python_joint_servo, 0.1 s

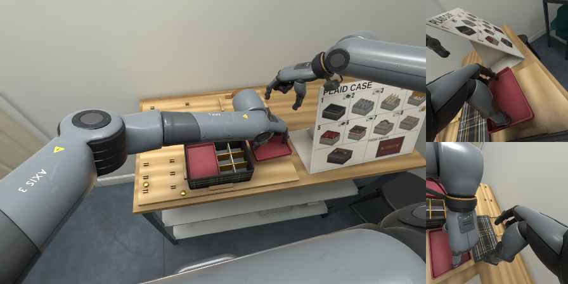R joints 28 98 -37 118 103 -39 -15, 529 -329 212, 1 1 -100, 76 66 2, 49, tips 17 2 123, 28 90 125, 6 44 75, -13 40 67. L joints 77 1 -88 70 73 -37 6, 464 -292 80, 1 0 -100, -13 99 0, 60, tips 16 5 123, 28 -99 125, 6 -44 75, -13 -40 67. Torso joints 705. Base. Head -13 55. Camera 121 -16 649, 56 -13 -82, -22 -98 0
right.servo_j([0.486, 1.715, -0.650, 2.062, 1.801, -0.686, -0.267])
right.gripper.move(0.049)
right.move_thumb(0.017, 0.002, 0.123)
right.move_index(0.028, 0.090, 0.125)
right.move_middle(0.006, 0.044, 0.075)
right.move_ring(-0.013, 0.040, 0.067)
left.servo_j([1.340, 0.018, -1.540, 1.228, 1.280, -0.646, 0.101])
left.gripper.move(0.060)
left.move_thumb(0.016, 0.005, 0.123)
left.move_index(0.028, -0.099, 0.125)
left.move_middle(0.006, -0.044, 0.075)
left.move_ring(-0.013, -0.040, 0.067)
torso.move(0.705)
base.move(0.000, 0.000, 0.000)
head.move(-0.222, 0.960)

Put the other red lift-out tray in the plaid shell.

right.servo_j([0.486, 1.714, -0.651, 2.062, 1.800, -0.686, -0.266])
right.gripper.move(0.048)
left.servo_j([1.394, 0.047, -1.519, 1.275, 1.322, -0.678, 0.118])
left.gripper.move(0.076)
left.move_thumb(0.015, 0.015, 0.120)
left.move_index(0.029, -0.110, 0.121)
left.move_middle(0.006, -0.044, 0.074)
head.move(-0.221, 0.960)
